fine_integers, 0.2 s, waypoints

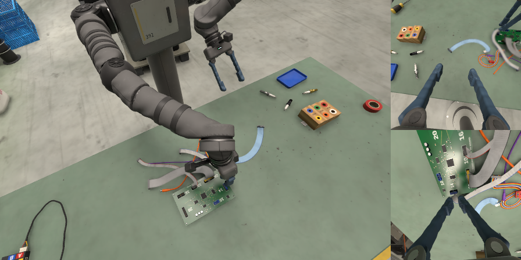R 742 -97 69, 12 9 -99, -99 14 -10, 13. L 455 133 167, 66 5 -75, -6 -99 -13, 70. Camera 898 -252 692, -51 22 -83, 51 85 -9
74241,-9680,6901,-19711,22507,-93,1321,45533,13293,16652,-28451,1609,-10707,7001

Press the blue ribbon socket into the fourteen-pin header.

72011,-9512,8901,-17643,24718,185,4201,45518,13310,16667,-28415,1605,-10624,7001
